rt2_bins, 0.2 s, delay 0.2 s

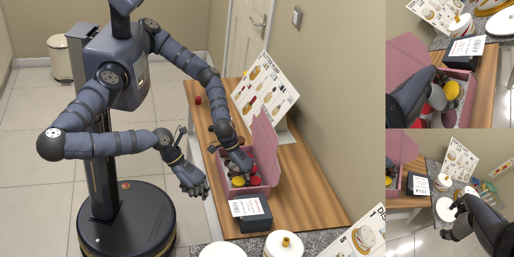R 441 -420 201, 5 -2 -100, 96 -26 5, 38, tips 15 10 124, 14 83 125, 7 44 74, -10 40 66, -21 39 60. L 570 -188 60, -1 -4 -100, -92 39 -1, 31, tips 15 -14 124, 14 -76 125, 7 -45 63, -10 -43 56, -22 -42 51. Base. Camera 610 -1308 1187, -16 77 -62, 97 23 4

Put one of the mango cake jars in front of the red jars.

0 128 128 128 128 128 128 154 128 128 128 128 128 128 128 128 128 128 128 128 128 128 128 128 128 128 128 128 128 147 128 132 128 128 124 128 128 129 130 128 129 130 128 129 129 128 128 128
